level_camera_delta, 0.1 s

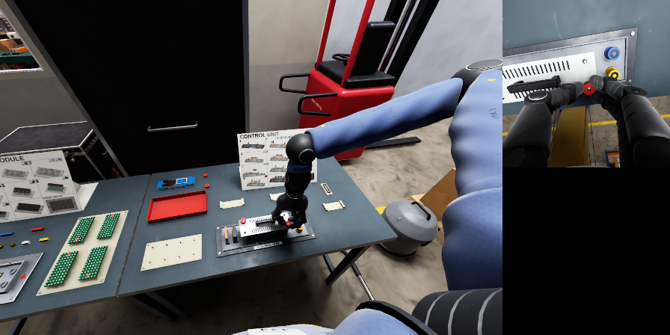R 145 677 396, 0 100 -1, 100 0 -2, 9, tips 0 -15 175, 15 14 177, -15 19 177. Base. Head -12 43. Camera 776, 0 68 73, 100 0 0

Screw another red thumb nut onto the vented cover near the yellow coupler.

R500501501501538500491t500518492i500487494m500483493 B500500500 E499500
